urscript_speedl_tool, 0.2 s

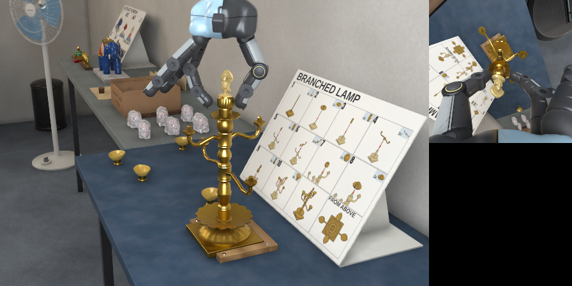R 18 233 884, 1 100 0, -99 1 17, 37, tips 0 -31 176, 30 125 157, 0 29 178, -30 116 165. Base. Camera 522, 0 34 94, 100 -1 0

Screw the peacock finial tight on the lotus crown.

speedl(in_tool([0.001, -0.001, 0.004, -0.04, 0.00, -1.41]), a=5)
rq_move(194)
set_thumb([0.000, 0.000, 0.000])
set_index([0.000, 0.000, 0.000])
set_middle([0.000, 0.000, 0.000])
set_ring([0.000, 0.000, 0.000])
set_base([0.000, 0.000, 0.00])
